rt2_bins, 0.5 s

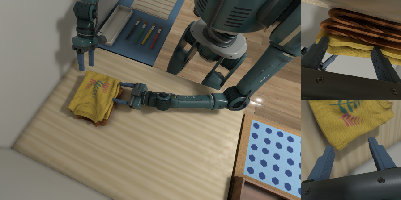R 527 -322 120, 54 24 -80, 73 34 59, 59. L 506 -153 57, 42 -89 -18, 90 43 0, 74. Base. Camera 631 146 684, -29 -25 -93, -68 74 1

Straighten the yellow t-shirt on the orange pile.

0 101 128 117 151 82 125 132 128 128 128 128 128 128 84 128 128 128
